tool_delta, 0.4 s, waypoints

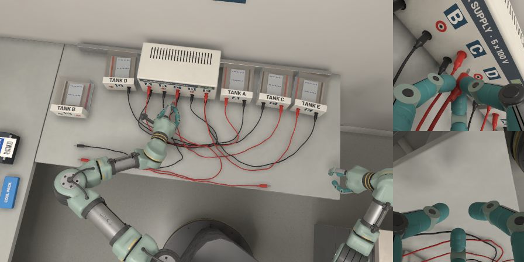R 530 1156 118, -29 94 18, -86 -17 -47, 26, tips 0 -20 147, 18 11 147, -18 10 147. L -100 1138 387, 22 44 87, 12 -90 42, 8, tips 0 10 146, 11 -6 147, -11 -6 147. Base. Camera 1242, 0 97 25, 100 0 0

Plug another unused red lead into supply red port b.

R500500500500500500501t500500500i500500500m500500500 L556482542497513492492t500491496i481507490m518507490 B500500500
